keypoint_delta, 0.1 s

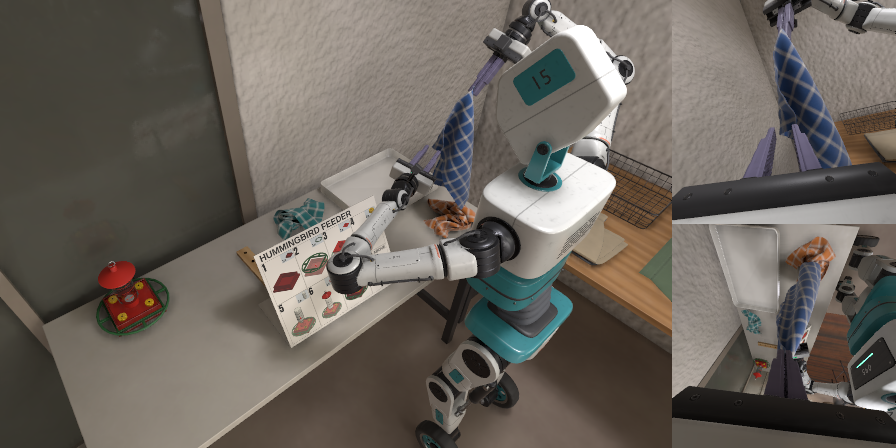R 413 600 1207, -55 79 -26, 57 12 -81, 2. L 303 787 1155, 53 -5 85, 84 20 -51, 30. Base. Camera 1120, 0 69 72, 100 0 0

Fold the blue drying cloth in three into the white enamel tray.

R500500500503500497498499504 L509498516499500501499500500 B500500500
